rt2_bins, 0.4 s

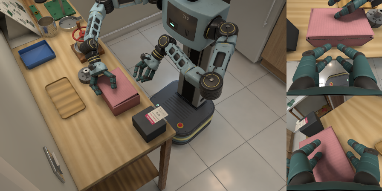R 590 -24 89, 22 79 -57, 81 -47 -34, 65, tips 18 -41 131, 19 41 131, -19 42 131, -19 -42 131. L 421 26 85, 69 -15 -71, -20 -98 0, 12, tips 19 14 131, 19 -15 132, -19 -14 131, -19 14 131. Base. Camera 940 683 1070, -38 -46 -81, -75 66 -2

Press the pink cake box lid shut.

0 126 127 125 122 111 141 107 128 128 128 128 128 128 128 128 128 128 128 128 127 128 129 128 128 128 227 128 128 128 128 128 128 128 128 128 128 128 128 128 128 128
